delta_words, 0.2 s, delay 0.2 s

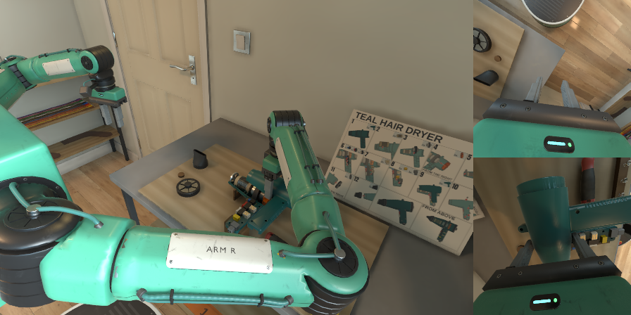R 127 529 594, 1 100 0, -64 1 -77, 79. L -412 442 818, 0 100 -1, -94 0 33, 40. Base. Camera 651, 1 58 81, 100 -2 0

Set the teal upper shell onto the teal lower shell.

R left 9 down 1 away 8 tipaway 0 close 10 L right 0 tipaway 0 B500500500
